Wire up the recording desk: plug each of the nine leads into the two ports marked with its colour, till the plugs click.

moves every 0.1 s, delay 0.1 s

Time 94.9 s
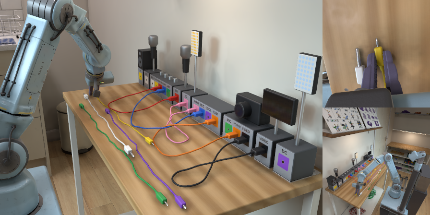C520 R432600572476586544588500548011e429511481

R501492499
R502484499500502500500
R506476503500508499500
R510473510500515500500
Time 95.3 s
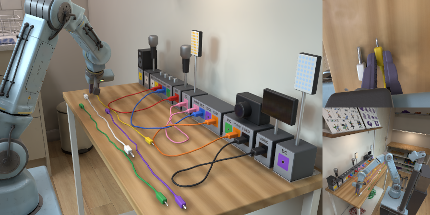C520 R433595572477586545589500545011e426509479

R514478515500520500500
R518487518500523500500
R520493520500526500500
R520498520500526500500
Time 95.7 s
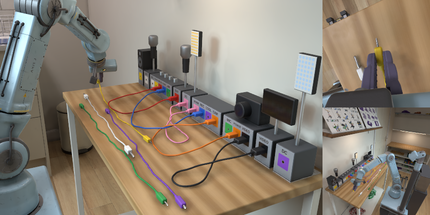C520 R440587579492587549599500516011e420509483

R520500520500526500500
R520500519500526500500
R519500518500526500500
R520500518500526500500
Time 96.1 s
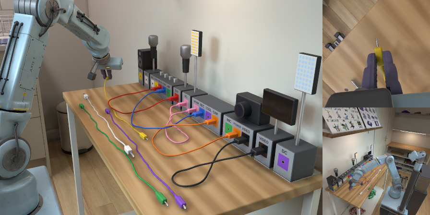C520 R448587587511587549597501477011e416511492

R520500518500526500500
R519500517500526500500
R519500517500526500500
R519501518500526500500
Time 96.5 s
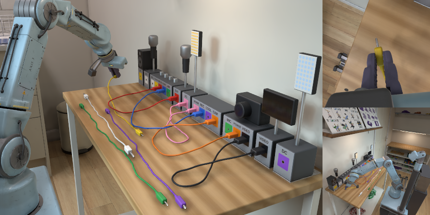C520 R456587595528587541582500442011e411516504

R519503518500526500500
R519504517500525500500
R517506515500523500500
R515508513500519500500
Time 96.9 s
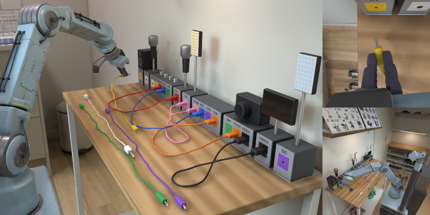C520 R464588602541587527555500416011e408526517

R513508510500511500500
R511507506
R507504502
hold
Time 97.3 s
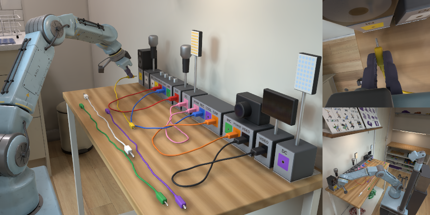C520 R470591606545587521543500410011e410531523

hold
R502500502
R505501505500500499500
R507501505
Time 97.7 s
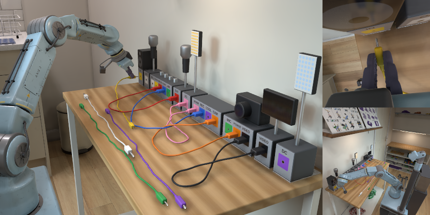C520 R471591607545587521543500410011e411532524

R508500504
R509499504
R510501504
R510501505
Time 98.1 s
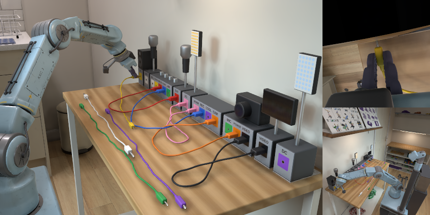C520 R474591609545587521543500410011e413535526

R512502505
R514503506
R516504507501499499500
R514504506
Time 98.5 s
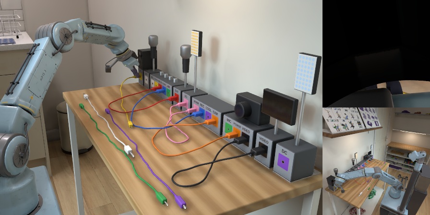C520 R475591610544587520542500409011e415537527

R513503505
R507502503
R501500500
R500500500
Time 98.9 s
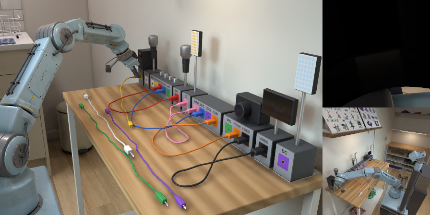C520 R476592610545587521542500409011e415536527

hold
hold
R501500500500500499510
R501500500500500499505
hold
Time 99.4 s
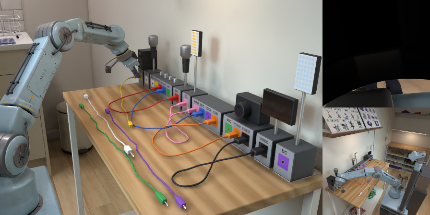C520 R476592610545587522543500410013e415536526

hold
R498496499
R495489497
R495486488500505500500
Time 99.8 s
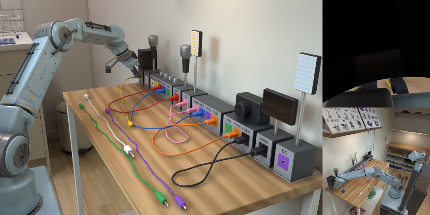C520 R475590609546586522543500410016e414535526

R498489473500513500500
R501492458500519500503
R503495444500524500503
R504498437500527501500
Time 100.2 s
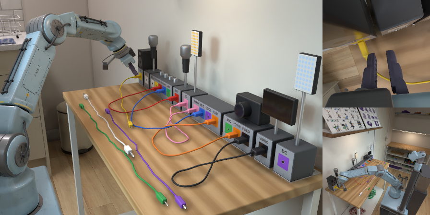C520 R475586596549586512523500403019e408526518

R503499434499528501500
R503500434499528500500
R503501435499528500500e486486482
R503501435499528500500
